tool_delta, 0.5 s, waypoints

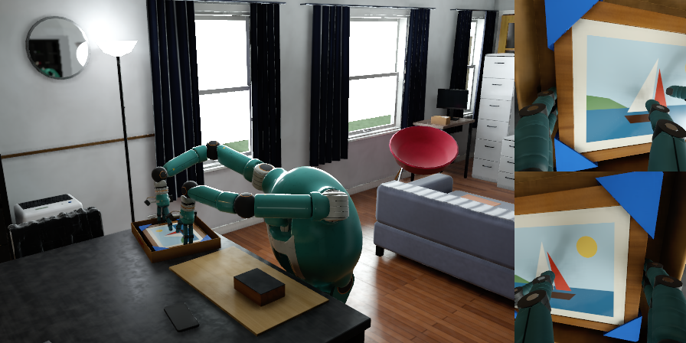R -433 823 2036, 8 98 -17, -45 19 87, 125, tips 0 -76 146, 12 66 150, -12 66 150. L -331 824 1882, -20 97 11, -43 -19 88, 125, tips 0 75 145, 12 -66 150, -12 -66 150. Base. Camera 1772, 0 27 96, 100 2 0

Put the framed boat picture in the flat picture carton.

R500495475503500500484t500500500i500495501m500496500 L503506475497500500497t500500500i500501500m500504501 B500500500
